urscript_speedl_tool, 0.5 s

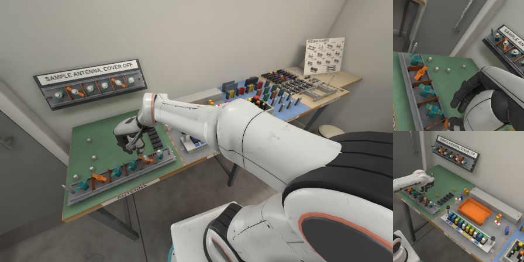R -262 498 378, -7 100 1, -92 -7 40, 18, tips 21 46 177, 34 85 177, 9 86 177, -14 58 83, -31 57 75. Base. Camera 611, 0 71 70, 100 0 0

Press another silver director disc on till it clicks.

speedl(in_tool([0.062, 0.267, 0.017, 0.00, 0.00, -0.14]), a=5)
rq_move(216)
set_thumb([0.000, 0.000, 0.000])
set_index([0.000, 0.001, 0.002])
set_middle([0.000, 0.000, 0.002])
set_ring([0.000, 0.002, 0.014])
set_little([0.003, -0.003, 0.015])
set_base([0.000, 0.000, 0.000])
